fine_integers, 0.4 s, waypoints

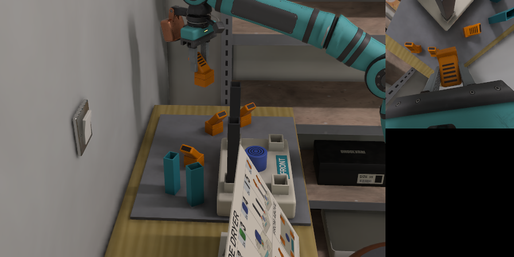R 675 -331 285, 0 -1 -100, 71 70 -1, 41. Base. Camera 892 1083 873, -12 -86 -49, -99 15 -2
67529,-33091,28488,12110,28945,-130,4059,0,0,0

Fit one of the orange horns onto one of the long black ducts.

61627,-22894,35323,3894,31087,-22,3392,2,-6,0
